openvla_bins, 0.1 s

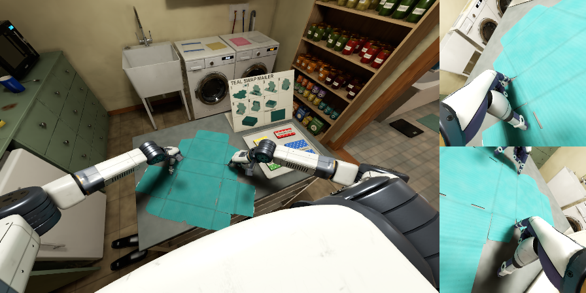R 100 117 749, 10 65 76, -83 -36 42, 73, tips 15 -12 123, 17 108 123, 6 43 74, -10 40 67, -22 39 59. L -229 89 769, -2 70 72, -21 70 -68, 73, tips 15 12 123, 15 -106 123, 6 -44 75, -10 -40 66, -22 -39 60. Base. Head -23 53. Camera 682, 0 -61 -80

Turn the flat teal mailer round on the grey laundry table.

129 125 125 128 128 128 190 128 128 128 128 128 128 128 128 128 128 128 128 128 128 128 128 128 128 128 128 128 191 128 128 128 128 128 128 128 128 128 128 128 128 128 128 128 128 128 128 128 128
